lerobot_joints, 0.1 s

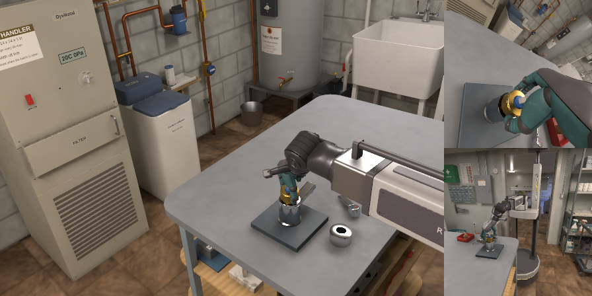R joints -4 89 57 -25 -61 37, 681 -13 999, -4 -7 -100, 88 -47 -1, 53, tips 16 13 121, 24 82 123, 6 81 123, -8 28 65, -17 31 57. Torso joints 708. Camera 75 590 1678, 71 -47 -53, -59 -80 -9
{"j1.pos": -4.0, "j2.pos": 89.2, "j3.pos": 57.5, "j4.pos": -24.9, "j5.pos": -61.2, "j6.pos": 37.2, "grip.pos": 57, "thumb_x.pos": 15.9, "thumb_y.pos": 13.3, "thumb_z.pos": 121.2, "index_x.pos": 24.2, "index_y.pos": 81.8, "index_z.pos": 123.1, "middle_x.pos": 6.1, "middle_y.pos": 81.3, "middle_z.pos": 122.6, "ring_x.pos": -7.6, "ring_y.pos": 28.5, "ring_z.pos": 64.9, "little_x.pos": -17.0, "little_y.pos": 30.8, "little_z.pos": 56.9, "t1.pos": 707.9}

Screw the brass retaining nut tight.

{"j1.pos": 2.2, "j2.pos": 89.2, "j3.pos": 42.1, "j4.pos": -0.7, "j5.pos": -52.4, "j6.pos": -5.2, "grip.pos": 57, "thumb_x.pos": 15.8, "thumb_y.pos": 13.2, "thumb_z.pos": 121.1, "index_x.pos": 24.2, "index_y.pos": 82.1, "index_z.pos": 123.1, "middle_x.pos": 6.1, "middle_y.pos": 81.5, "middle_z.pos": 122.6, "ring_x.pos": -7.6, "ring_y.pos": 28.5, "ring_z.pos": 67.9, "little_x.pos": -17.0, "little_y.pos": 30.9, "little_z.pos": 58.9, "t1.pos": 707.9}
